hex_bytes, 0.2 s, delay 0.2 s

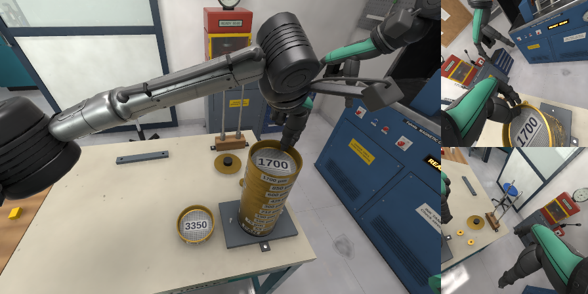R 275 213 439, 1 100 -1, -64 1 77, 96, tips 15 -12 123, 24 105 124, 6 106 125, -10 40 66, -21 39 60. L 147 253 293, 1 100 0, -57 1 -82, 3, tips 15 -36 124, 23 -53 125, 6 -55 124, -10 -43 56, -22 -42 51. Base. Camera 1320, 1 68 74, 100 -2 0

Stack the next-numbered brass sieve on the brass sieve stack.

80080080080080080000080080080080080080080080080080080080080080080066E81D7B18017FF7A3CBA7FB80D8088007ED8008007F380680080281580B80D833800800800
